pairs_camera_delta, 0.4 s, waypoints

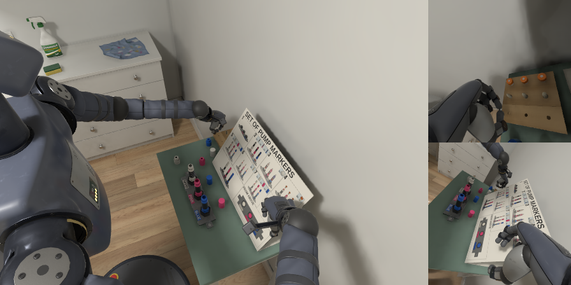R 160 231 772, 3 68 73, -8 -73 68, 45, tips 15 16 124, 23 77 125, 6 77 125, -10 40 66, -22 40 60. L 19 -54 1252, 2 68 73, -58 61 -54, 0, tips 18 -35 106, 19 -54 108, 7 -43 69, -10 -40 61, -21 -40 55. Camera 929, -3 -68 -73

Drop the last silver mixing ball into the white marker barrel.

R: position x=+0 y=+0 z=+0 thumb thumb_x=+0 thumb_y=+0 thumb_z=+0 index index_x=+0 index_y=+0 index_z=+0 middle middle_x=+0 middle_y=+0 middle_z=+0 ring ring_x=+0 ring_y=+0 ring_z=+0 little little_x=+0 little_y=+0 little_z=-1 | L: position x=-14 y=-40 z=-85 rotation rx=+0.6 ry=+10.4 rz=+11.0 thumb thumb_x=+0 thumb_y=-4 thumb_z=-1 index index_x=+1 index_y=+4 index_z=-2 middle middle_x=+0 middle_y=+0 middle_z=-4 ring ring_x=+0 ring_y=-1 ring_z=-3 little little_x=+0 little_y=-1 little_z=-2
